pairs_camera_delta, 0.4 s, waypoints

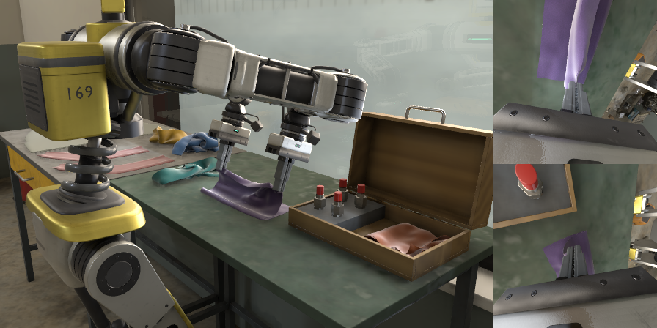R 80 54 1146, -26 97 5, -72 -16 -68, 2. L -71 6 1319, -26 97 5, -72 -16 -68, 2. Base. Camera 1207, -1 -96 -28

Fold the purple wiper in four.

R: position x=-19 y=-17 z=-22 rotation rx=+2.2 ry=+0.6 rz=-2.2 grip=-2 | L: position x=-19 y=-17 z=-22 rotation rx=+2.0 ry=+0.6 rz=-2.1 grip=-2 | base forward=+0 left=+0 turn_left=+0.0
